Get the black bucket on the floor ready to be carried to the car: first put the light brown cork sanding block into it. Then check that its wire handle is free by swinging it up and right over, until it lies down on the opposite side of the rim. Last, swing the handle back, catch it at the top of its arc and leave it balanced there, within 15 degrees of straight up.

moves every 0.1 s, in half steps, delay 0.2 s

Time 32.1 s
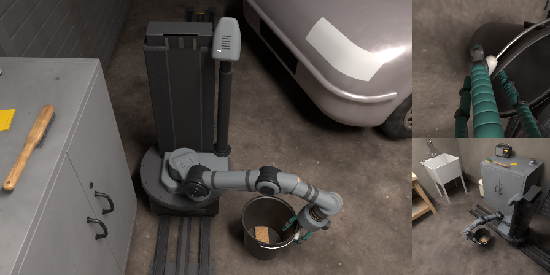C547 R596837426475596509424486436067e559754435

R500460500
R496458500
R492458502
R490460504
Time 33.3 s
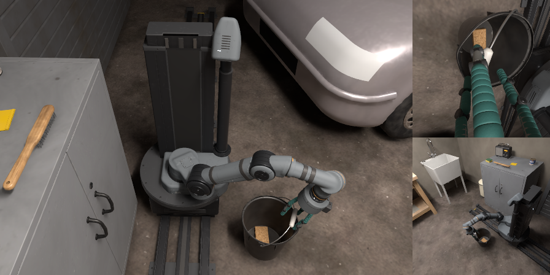C547 R589809429475597507424485437066e549736439

R464482511488500480481e406460512
R462484513488500474500e392464512
R460486515488500472486e386462516
R466490515490500476500e400460518
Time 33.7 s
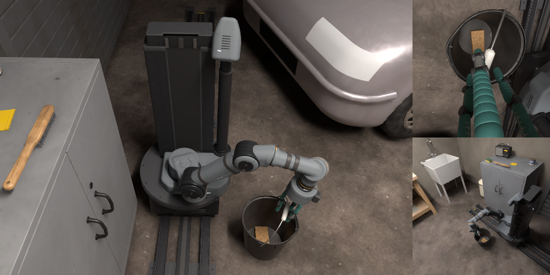C547 R581804432488599499423490437044e528727442

R472494514494500480494e422470513
R476496510496500486500
R482498508498500490500
hold
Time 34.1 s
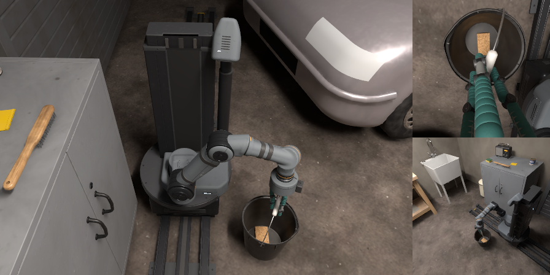C547 R574802435506599491422500437032e510720445

R496500500500500500500
R500500500
hold
hold
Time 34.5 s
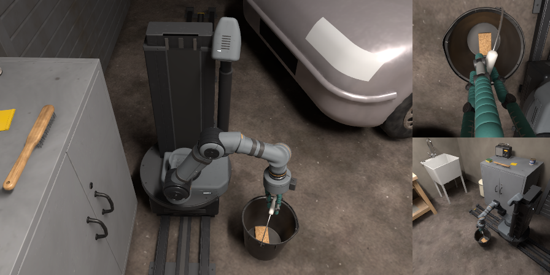C547 R572802435510599490422501437032e507719446

hold
R500500500500500500524
hold
hold
hold
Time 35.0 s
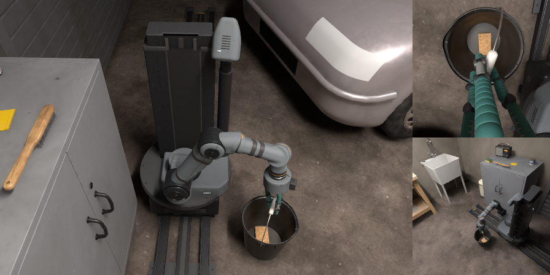C547 R572802435509599491422501437033e507719446

hold
hold
R500494500500500500506
R498482500
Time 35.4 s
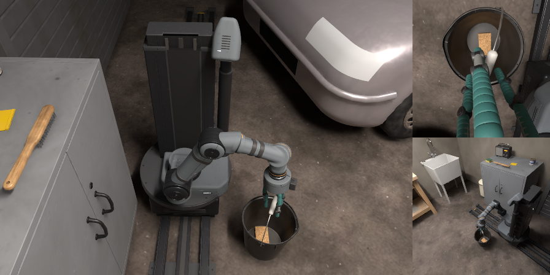C547 R572802435509599491422501437056e507719446

R496468502500500500517
R496456504
R496450506500500500517
R496454504
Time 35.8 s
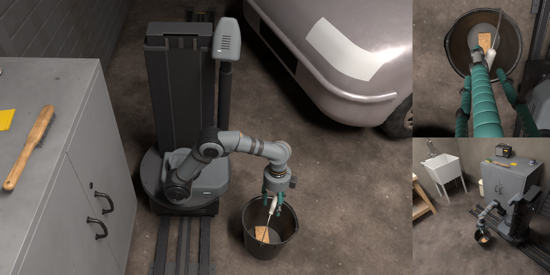C547 R571797436510599491422502437072e506718446

R498458504500500502522
R498460504
R496460504500500500518
R496460504
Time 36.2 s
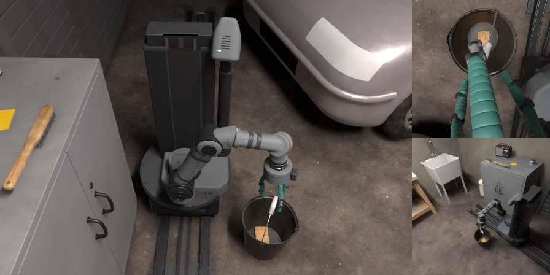C547 R571786437509599491422502437096e505716447

R496460504500500500520
R498462504
R498466504500500502511
R498474504
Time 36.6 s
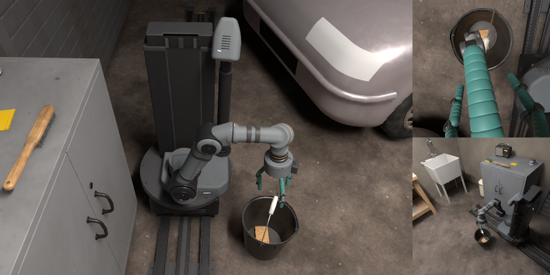C547 R570777438510599491422502437121e505715447

R498484502
hold
hold
R500500500
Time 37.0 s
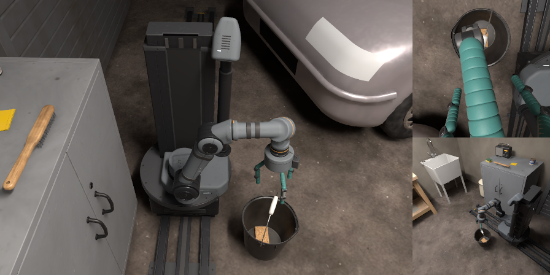C547 R569772438510599491422502437128e506714447

hold
hold
hold
hold
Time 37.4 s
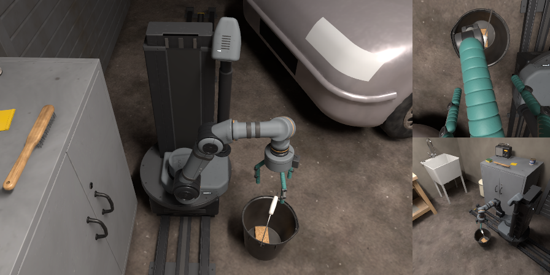C547 R569772438509599491422502437128e506714447

hold
hold
hold
hold
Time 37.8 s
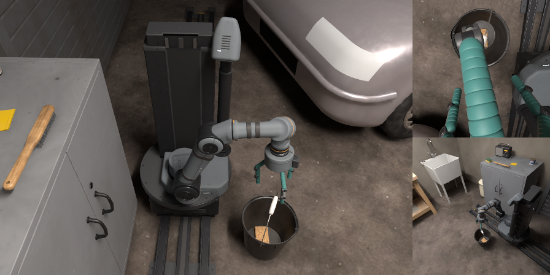C547 R569772438509599491422502437128e506715447

done
